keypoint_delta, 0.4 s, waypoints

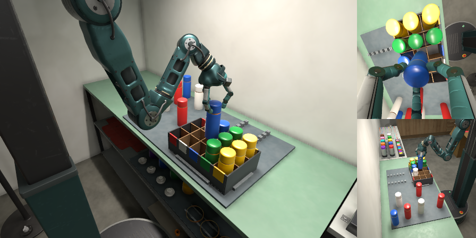R 137 355 678, 16 99 -1, -98 16 10, 48, tips 0 -31 152, 28 16 152, -28 16 152. Base. Camera 632, 0 52 85, 100 0 0

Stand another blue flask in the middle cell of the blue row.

R502564500485503501514498498t500513495i482490493m518490493 B500500500
